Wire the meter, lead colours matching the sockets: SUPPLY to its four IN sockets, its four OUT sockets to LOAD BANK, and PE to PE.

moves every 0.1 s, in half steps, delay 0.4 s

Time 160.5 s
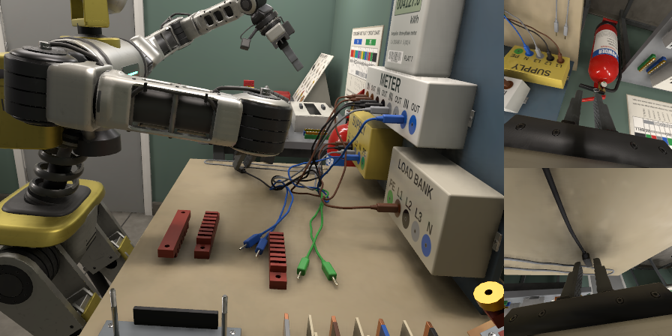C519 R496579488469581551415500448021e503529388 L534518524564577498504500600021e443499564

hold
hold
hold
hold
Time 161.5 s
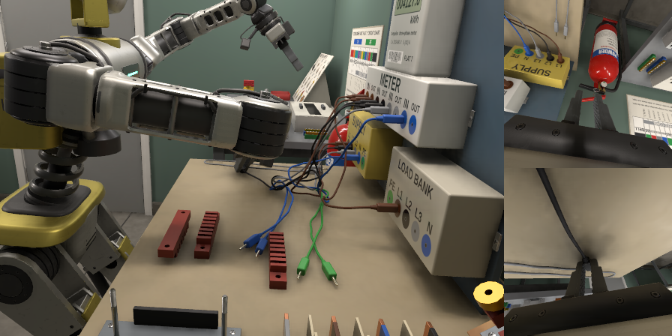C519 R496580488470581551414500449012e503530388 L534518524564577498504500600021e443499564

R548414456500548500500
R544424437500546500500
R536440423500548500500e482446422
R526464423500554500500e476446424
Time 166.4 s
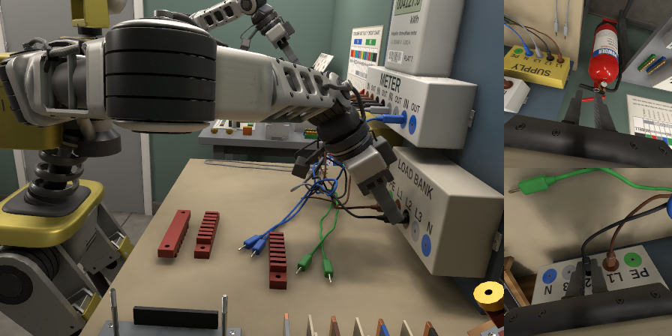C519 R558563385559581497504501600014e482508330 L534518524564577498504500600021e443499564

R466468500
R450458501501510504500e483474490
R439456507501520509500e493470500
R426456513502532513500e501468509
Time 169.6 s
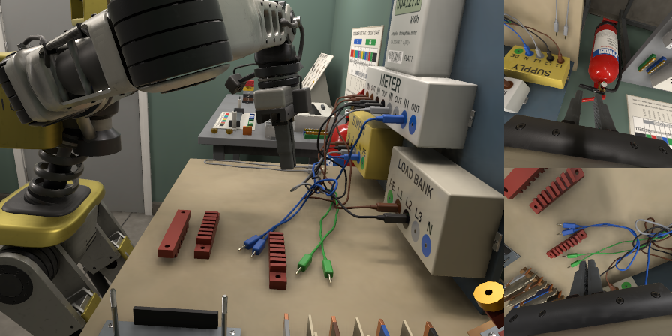C519 R517549398518598494530500595003e483500333 L534518524564577498504500600021e443499564

R492506499500438503500
R490506500498436501500
R490504500500436500500
R489506498498436501500
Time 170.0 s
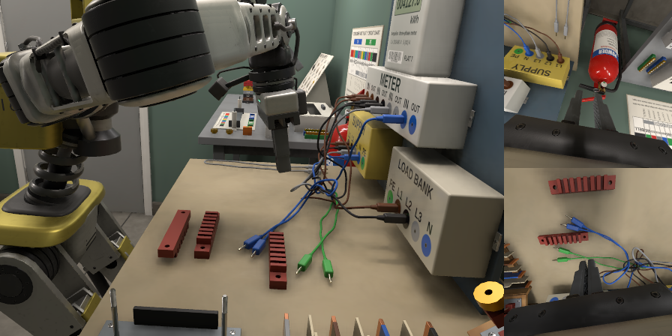C519 R515550398518598503482500598003e480502329 L534518524564577498504500600021e443499564

R490506497498436501500e491506491
R492506499498436501500e494502495
R490506500498436501500
R489506498498436501500
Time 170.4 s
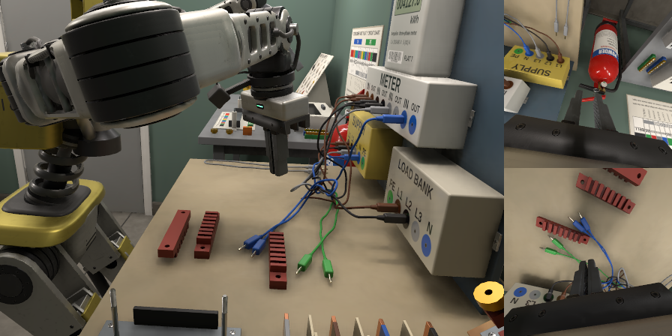C519 R513551398514598511439500579003e477505326 L534518524564577498504500600021e443499564

R490506497500436500500
R492506496500436500500
R490508497498436501500
R490508497497436500500
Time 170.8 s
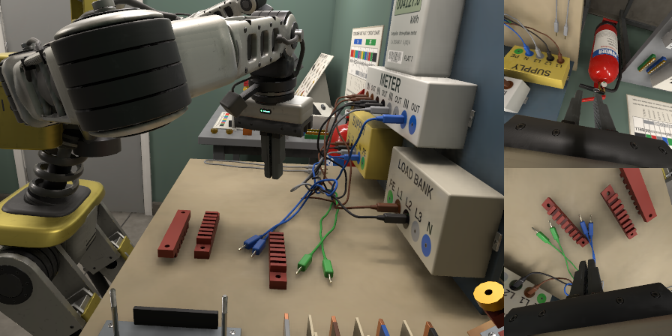C519 R511552398507599514409500542003e476507325 L534518524564577498504500600021e443499564

R492508496499436498500e505502504
R492506496499436498500e504500502
R492508496500436500500e507504507
R490510497501436502500e506506505
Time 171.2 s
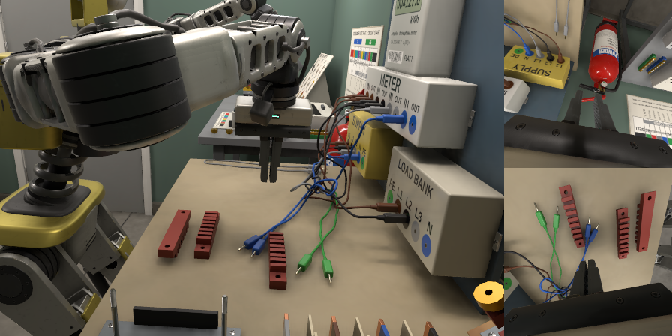C519 R509554397499599516400500495003e476509325 L534518524564577498504500600021e443499564

R488512496503438505500
R488514496506438505500
R489514495509436509500
R488516494507436510500
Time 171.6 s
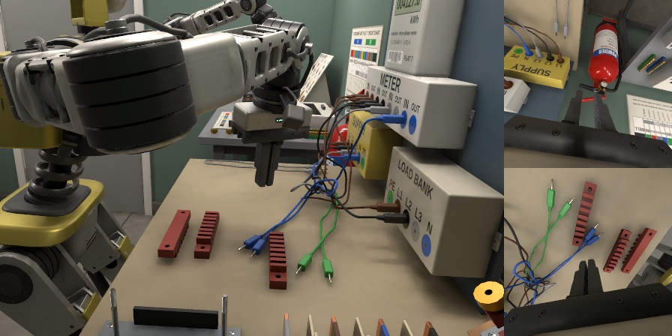C519 R507555396493599513414500449003e478510326 L534518524564577498504500600021e442499564

R488516494505438511500
R488518494504438512500e516508513
R488518494501438512500e521504519 Le498500501
R491520491501438512500e521508519
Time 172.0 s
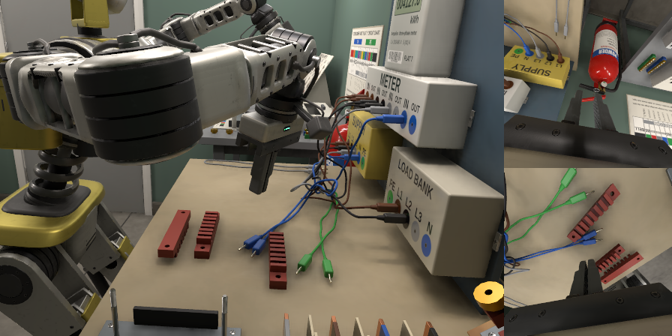C519 R504558395482598511447500415003e479513326 L534518524564577498504500600021e443499564

R491520491499438513500e521514522
R493520490498438511500e522504524
R493522490496436512500e522488524
R496520491495436511500e521470527
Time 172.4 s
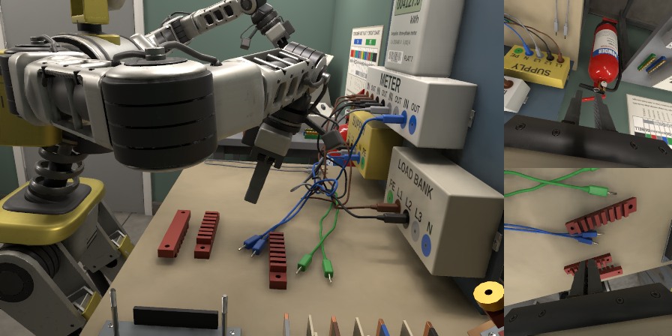C519 R502562394471596502491500400003e483515330 L534518524564577498504500600021e442498564

R495522489494438509500e522480531
R496520491494442509500e518488526
R497516492495452506500e516480526
R498512494495466503500e511486519
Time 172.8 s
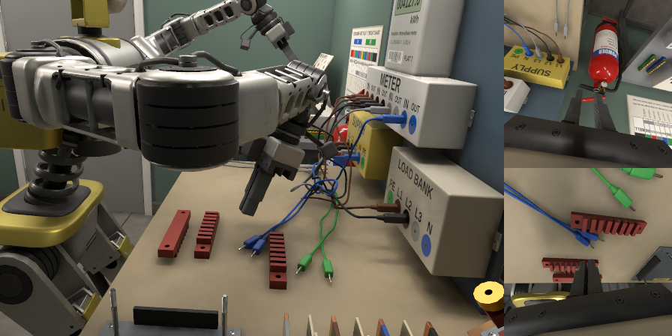C519 R500567391464592485538500407003e487515335 L534518524564577498504500600021e442498564

R500506497497482502500e506498508
hold
hold
hold
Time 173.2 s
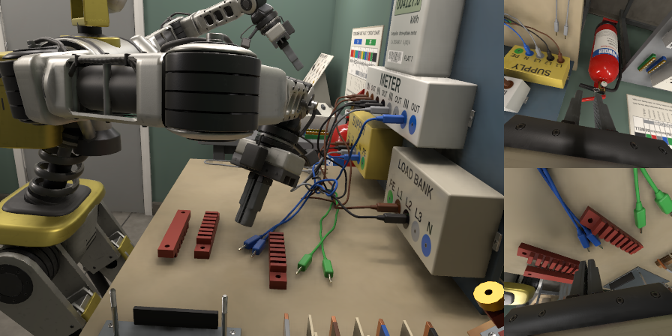C519 R499571389469589467573500432003e492511341 L534518524564577498504500600021e443499564

R495520493500502500510
R492538489
R493542490500502500500
R498536497
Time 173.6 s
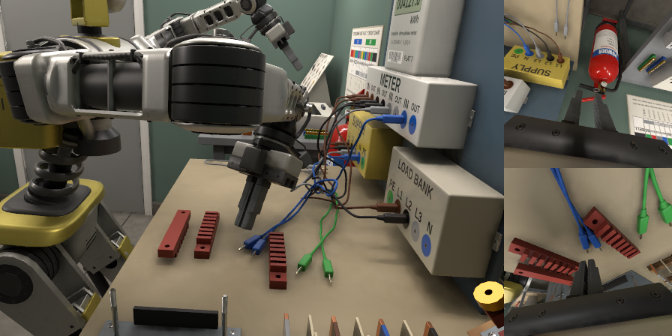C519 R499572389471588463578500438003e492511342 L534518524564577498504500600021e443499564

R500522500
hold
hold
R500498500500500500487
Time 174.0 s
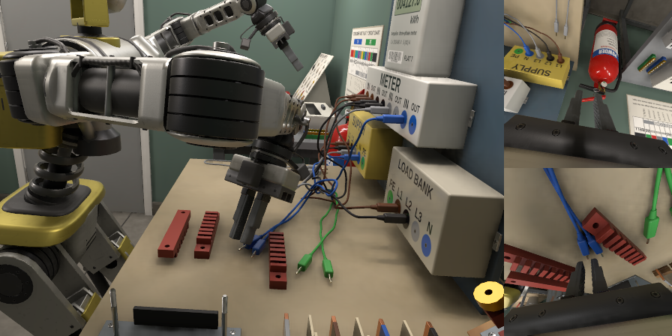C519 R498578387470588463578500437013e492514341 L534518524564577498504500600021e443499564

hold
hold
hold
hold
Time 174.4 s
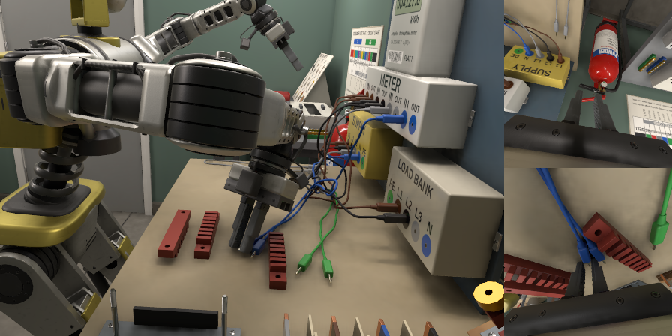C519 R498581387470588463577500437013e492515341 L534518524564577498504500600021e443499564

hold
R489500508
R480498517
R478498518
R483498514501500502522e503496505
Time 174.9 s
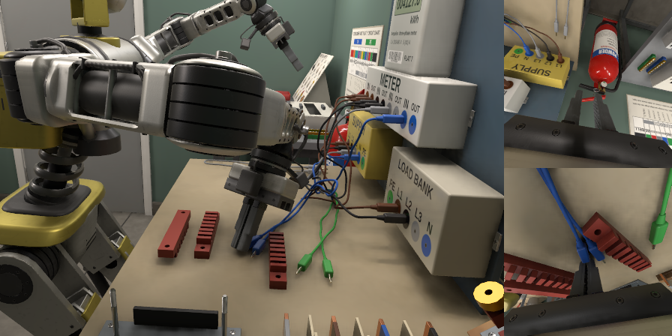C519 R498581387470588463577500437003e492515341 L534518524564577498504500600021e443499564

R490500507e501494502
R497502502500500500500
hold
R502500503
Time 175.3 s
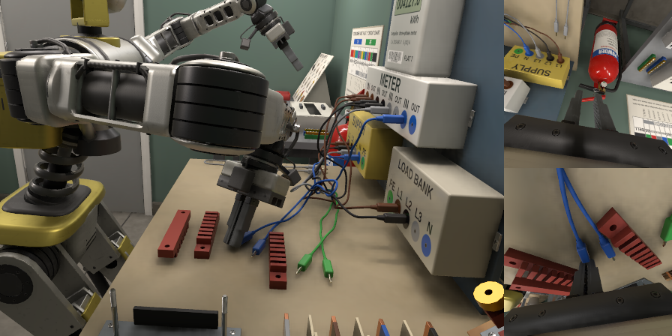C519 R494580390470588463577500437003e493515342 L534518524564577498504500600021e443499564

R512498514
R520500525
R524502530
R522502528
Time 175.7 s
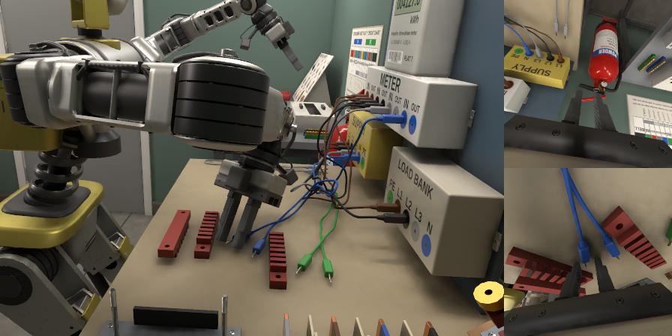C519 R494581391470588463577500437025e493515343 L534518524564577498504500600021e443499563

R514500517
hold
hold
R500502500500500500476
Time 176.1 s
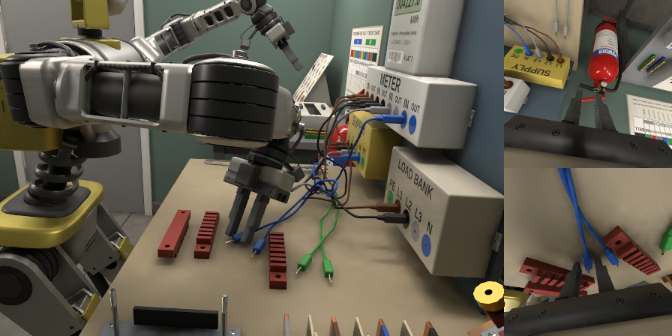C519 R498581396470588463577500437025e496515348 L534518524564577498504500600021e443499563

R500502500
hold
hold
hold
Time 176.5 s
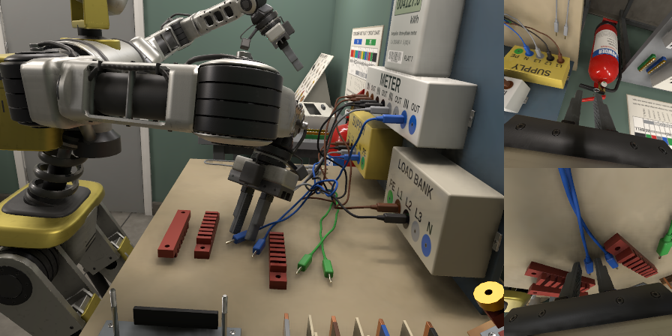C519 R499581398470588464577500437025e497515350 L534518524564577498504500600021e443499563

hold
R500474500
R500444500500502500500
R500418500500510500500e491452491
R500404500500516500500e486428490
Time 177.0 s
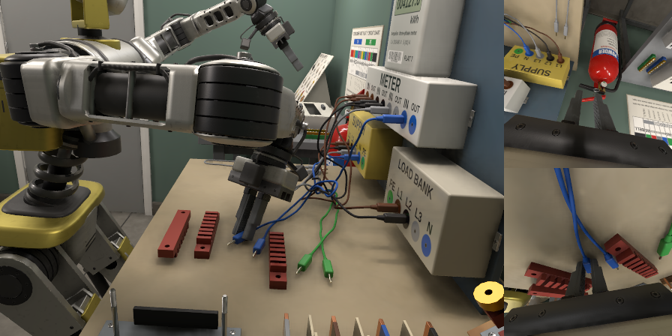C519 R499581398470588463577500437012e497516350 L534518524564577498504500600021e443499563

R502396499500518500500e485432496
R503402500500522500500e485456493
R501432502500536500500
R500462503498550501500
